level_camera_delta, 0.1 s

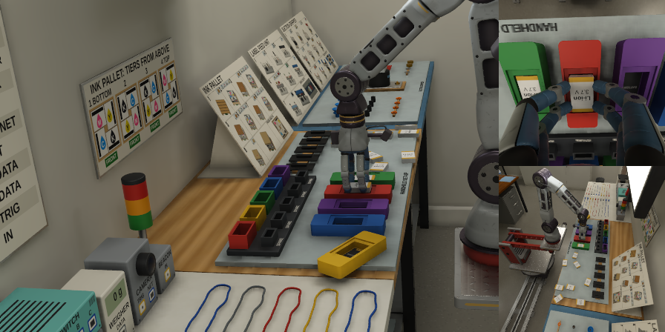R 193 651 1649, 1 100 0, -26 0 -96, 32, tips 18 -24 146, 18 24 146, -18 24 146, -18 -24 146. Base. Camera 1506, -4 33 94, 99 11 0

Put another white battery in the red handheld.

R500503500500500500485t500508497i500486496m500486496r500513496
